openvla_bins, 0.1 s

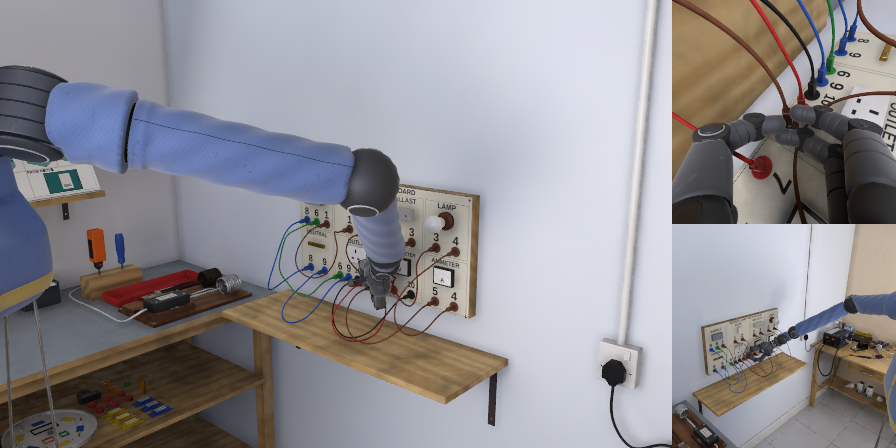R 102 181 1968, -7 33 94, -25 -92 30, 0, tips 0 -10 159, 15 16 162, -15 0 158. Base. Camera 1577, -1 -97 -24

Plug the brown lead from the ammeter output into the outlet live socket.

128 128 128 128 128 128 0 128 128 128 128 128 128 128 128 128 128 128 128
